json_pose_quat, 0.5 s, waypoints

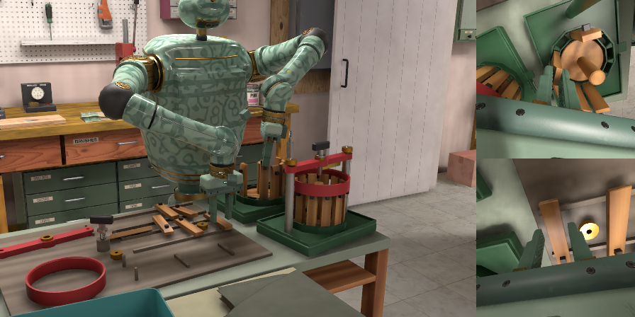R 457 -215 43, -3 0 -100, -12 -99 1, 36. L 441 -38 166, -7 -11 -99, -81 59 -1, 11. Base. Camera 1511 -1031 570, -74 62 -26, 64 77 1
{"right": {"position": [0.457, -0.215, 0.043], "rotation": [0.002, 0.998, -0.059, -0.013], "gripper": 0.036}, "left": {"position": [0.441, -0.038, 0.166], "rotation": [0.058, 0.452, -0.890, 0.033], "gripper": 0.011}, "base": [0.000, 0.000, 0.000]}

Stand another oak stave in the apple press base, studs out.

{"right": {"position": [0.457, -0.215, 0.032], "rotation": [0.002, 0.998, -0.059, -0.015], "gripper": 0.005}, "left": {"position": [0.441, -0.039, 0.146], "gripper": 0.000}}
